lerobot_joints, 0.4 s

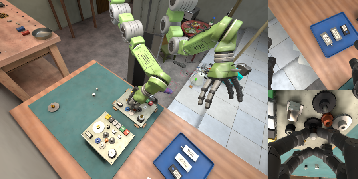R joints -44 49 25 13 28 -130 86, 521 117 898, 2 -42 -91, 100 5 0, 8, tips 18 -11 147, 18 13 146, -18 6 145, -18 -8 145. L joints 31 -17 83 74 42 -124 135, 509 469 1120, 53 36 -77, 56 -83 0, 126, tips 18 74 147, 18 -74 147, -18 -74 147, -18 74 147. Torso joints 713. Base. Camera 886 219 1518, -58 -16 -80, -35 93 8
{"right_j1.pos": -44.1, "right_j2.pos": 49.3, "right_j3.pos": 24.6, "right_j4.pos": 13.5, "right_j5.pos": 27.8, "right_j6.pos": -130.1, "right_j7.pos": 86.4, "right_grip.pos": 6, "right_thumb_x.pos": 18.0, "right_thumb_y.pos": -11.0, "right_thumb_z.pos": 146.6, "right_index_x.pos": 18.4, "right_index_y.pos": 12.6, "right_index_z.pos": 146.2, "right_middle_x.pos": -18.4, "right_middle_y.pos": 5.8, "right_middle_z.pos": 145.3, "right_ring_x.pos": -18.4, "right_ring_y.pos": -7.6, "right_ring_z.pos": 145.3, "left_j1.pos": 31.4, "left_j2.pos": -17.0, "left_j3.pos": 83.4, "left_j4.pos": 73.6, "left_j5.pos": 41.6, "left_j6.pos": -124.4, "left_j7.pos": 135.5, "left_grip.pos": 100, "left_thumb_x.pos": 18.4, "left_thumb_y.pos": 74.0, "left_thumb_z.pos": 146.6, "left_index_x.pos": 18.4, "left_index_y.pos": -74.1, "left_index_z.pos": 146.5, "left_middle_x.pos": -18.4, "left_middle_y.pos": -74.1, "left_middle_z.pos": 146.5, "left_ring_x.pos": -18.4, "left_ring_y.pos": 74.1, "left_ring_z.pos": 146.5, "t1.pos": 712.6, "forward.pos": 0.0, "left.pos": 0.0, "turn_left.pos": 0.0}

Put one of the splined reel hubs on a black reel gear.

{"right_j1.pos": -44.1, "right_j2.pos": 49.3, "right_j3.pos": 24.5, "right_j4.pos": 13.5, "right_j5.pos": 27.8, "right_j6.pos": -130.1, "right_j7.pos": 86.3, "right_grip.pos": 6, "right_thumb_x.pos": 18.0, "right_thumb_y.pos": -11.8, "right_thumb_z.pos": 146.5, "right_index_x.pos": 18.4, "right_index_y.pos": 13.7, "right_index_z.pos": 146.2, "right_middle_x.pos": -18.4, "right_middle_y.pos": 6.6, "right_middle_z.pos": 145.0, "right_ring_x.pos": -18.4, "right_ring_y.pos": -8.4, "right_ring_z.pos": 145.0, "left_j1.pos": 31.4, "left_j2.pos": -16.9, "left_j3.pos": 83.4, "left_j4.pos": 73.6, "left_j5.pos": 41.6, "left_j6.pos": -124.4, "left_j7.pos": 135.5, "left_grip.pos": 100, "left_thumb_x.pos": 18.4, "left_thumb_y.pos": 74.0, "left_thumb_z.pos": 146.6, "left_index_x.pos": 18.4, "left_index_y.pos": -74.1, "left_index_z.pos": 146.5, "left_middle_x.pos": -18.4, "left_middle_y.pos": -74.1, "left_middle_z.pos": 146.5, "left_ring_x.pos": -18.4, "left_ring_y.pos": 74.1, "left_ring_z.pos": 146.5, "t1.pos": 712.5, "forward.pos": 0.0, "left.pos": -0.1, "turn_left.pos": 0.0}
